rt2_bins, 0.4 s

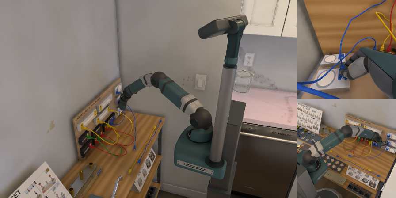R 765 -348 996, 75 -59 -30, -9 36 -93, 1, tips 17 34 124, 17 56 126, 7 45 62. Camera -151 1131 1940, 36 -81 -47, -91 -41 0

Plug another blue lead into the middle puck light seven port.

0 127 128 128 127 128 127 207 127 112 130 126 146 130 128 127 130
